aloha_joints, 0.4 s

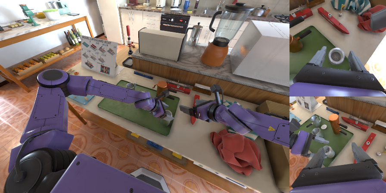R joints 138 52 45 133 58 32 46, 485 -78 217, 56 52 -64, 67 -74 0, 86. L joints 101 47 67 124 55 38 22, 472 14 122, 37 -59 -71, -85 -53 -1, 72. Torso joints 669. Base. Camera 123 27 632, 62 23 -75, 34 -94 0
[1.767, 0.824, 1.172, 2.164, 0.964, 0.662, 0.392, 0.76, 2.406, 0.915, 0.778, 2.327, 1.011, 0.564, 0.800, 0.91, 0.669, 0.000, 0.000, 0.000]

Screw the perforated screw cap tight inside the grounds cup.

[1.819, 0.878, 1.170, 2.191, 1.055, 0.671, 0.312, 0.77, 2.418, 0.824, 0.805, 2.291, 1.026, 0.606, 0.792, 0.91, 0.669, 0.000, 0.000, 0.001]
